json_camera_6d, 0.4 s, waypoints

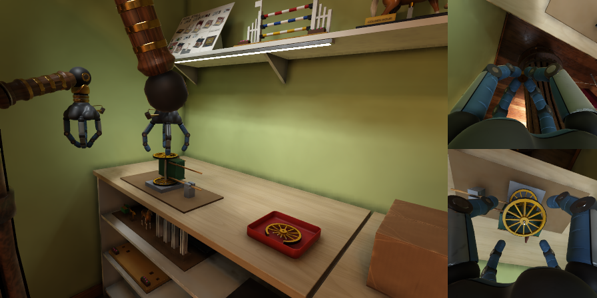R -253 -6 1053, -5 98 19, -30 -20 93, 131, tips 0 -75 179, 76 1 179, 0 76 179, -75 0 179. L -610 -21 1042, -5 98 19, 90 -4 44, 16, tips 0 19 178, 18 1 177, 1 -17 177, -18 1 177. Base. Camera 1185, 5 -98 -19
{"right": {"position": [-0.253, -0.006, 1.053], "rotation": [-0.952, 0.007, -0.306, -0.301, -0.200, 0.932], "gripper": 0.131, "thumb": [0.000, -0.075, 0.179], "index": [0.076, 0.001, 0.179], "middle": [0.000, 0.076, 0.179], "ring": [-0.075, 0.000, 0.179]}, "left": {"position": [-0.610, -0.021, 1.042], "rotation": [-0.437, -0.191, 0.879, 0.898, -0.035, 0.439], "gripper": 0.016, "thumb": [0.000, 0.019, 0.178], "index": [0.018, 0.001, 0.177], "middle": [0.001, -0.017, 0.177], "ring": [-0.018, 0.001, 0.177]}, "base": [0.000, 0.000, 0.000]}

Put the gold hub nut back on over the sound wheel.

{"right": {"position": [-0.182, -0.014, 1.014], "rotation": [-0.952, 0.005, -0.306, -0.301, -0.197, 0.933], "gripper": 0.132, "thumb": [0.000, -0.076, 0.179], "index": [0.076, 0.001, 0.179], "middle": [0.000, 0.076, 0.179], "ring": [-0.075, 0.000, 0.179]}, "left": {"position": [-0.521, -0.022, 1.045], "rotation": [-0.427, -0.195, 0.883, 0.902, -0.033, 0.430], "gripper": 0.002, "thumb": [0.000, 0.010, 0.173], "index": [0.004, 0.001, 0.169], "middle": [0.000, -0.006, 0.170], "ring": [-0.005, 0.001, 0.170]}, "base": [0.000, 0.000, 0.001]}
